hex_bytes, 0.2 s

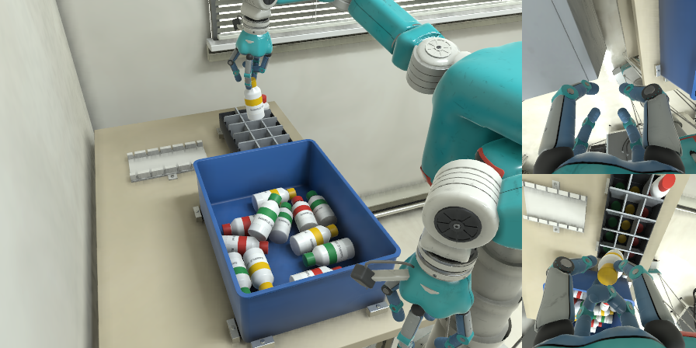R -28 441 971, -10 99 6, 96 11 -25, 1, tips 0 -31 123, 18 0 127, 0 -17 79, -19 0 127. L 203 492 319, 2 100 0, -72 1 69, 43, tips 0 28 123, 28 0 123, 0 -28 123, -28 0 123. Base. Camera 693, -1 60 80, 100 1 0

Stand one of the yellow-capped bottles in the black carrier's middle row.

A5F70483A8397F48ABFE9800800800800800800800800800800800800800800800800800800AA1800800800800800800800800800800800800800800800
